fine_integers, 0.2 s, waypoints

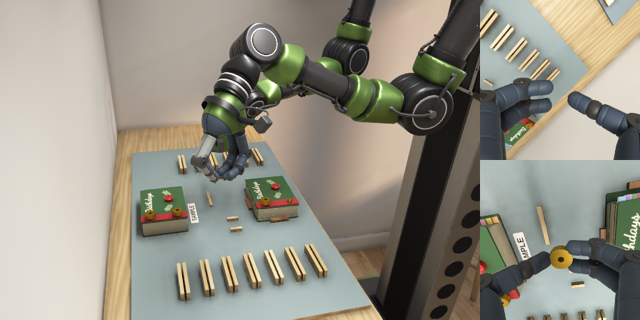R 558 -69 911, 1 0 -100, -100 8 -1, 16, tips 0 -18 129, 12 15 130, -12 15 130. L 618 267 1112, 12 18 -98, 75 63 21, 16, tips 0 17 129, 12 -16 131, -12 -16 131. Base. Camera 726 867 1484, -21 -85 -48, -97 23 1
55815,-6888,91132,-21313,23065,-120,1565,0,-1761,12904,1152,1497,13010,-1152,1531,13023,61786,26668,111197,13011,28024,3347,1560,0,1696,12905,1152,-1563,13051,-1152,-1585,13051,0,0,0

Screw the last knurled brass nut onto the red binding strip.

50494,-3500,91071,-22678,21719,81,84,0,-1226,12658,1151,1063,12822,-1151,1107,12839,61762,26660,111212,13012,28023,3354,1544,0,1625,12889,1152,-1537,13033,-1152,-1597,13044,18,9,1
